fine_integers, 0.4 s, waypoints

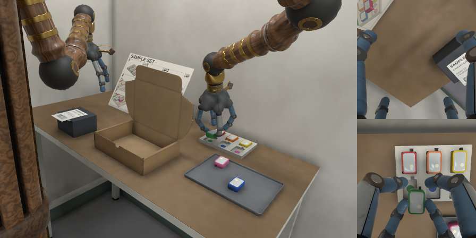R 702 -115 871, 28 -2 -96, -70 -69 -19, 55, tips 0 -37 179, 36 0 179, 1 38 179, -37 -1 179. L 476 439 967, 0 0 -100, 0 -100 0, 195, tips 0 110 179, 110 0 179, 0 -110 179, -110 0 179. Base. Camera -220 -588 1319, 75 54 -38, 61 -78 9
70233,-11454,87115,-27763,11951,-4079,5513,0,-3722,17876,3626,25,17859,57,3751,17909,-3692,-66,17878,47626,43934,96711,-31399,-2,37,19540,0,10978,17883,10972,4,17885,0,-10977,17883,-10984,5,17879,0,0,0

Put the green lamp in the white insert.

72089,-9675,86558,-27918,11218,-4151,4013,0,-3669,17827,3657,25,17871,-286,3278,17705,-3218,302,17699,47611,43922,96716,-31409,0,16,19540,0,10978,17883,10972,4,17885,0,-10977,17883,-10984,4,17879,-15,-4,0
